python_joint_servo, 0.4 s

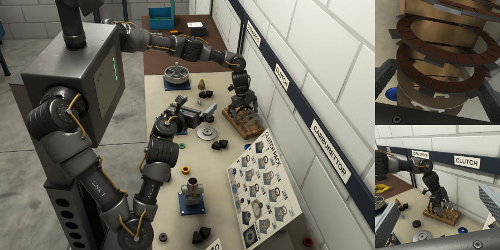R joints 36 24 -38 139 -42 -36 -116, 440 27 438, 45 89 -7, 89 -44 14, 110. L joints 63 36 -70 39 -60 -8 24, 666 440 83, 27 -12 -95, 84 51 17, 110. Torso joints 928. Base. Camera 483 -863 1105, -7 75 -65, 99 11 3
right.servo_j([0.636, 0.416, -0.664, 2.419, -0.738, -0.629, -2.025])
right.gripper.move(0.110)
left.servo_j([1.108, 0.630, -1.220, 0.681, -1.044, -0.133, 0.422])
left.gripper.move(0.110)
torso.move(0.928)
base.move(0.000, 0.000, 0.000)

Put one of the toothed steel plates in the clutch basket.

right.servo_j([0.636, 0.416, -0.664, 2.418, -0.737, -0.627, -2.026])
left.servo_j([1.103, 0.583, -1.242, 0.575, -1.007, -0.094, 0.372])
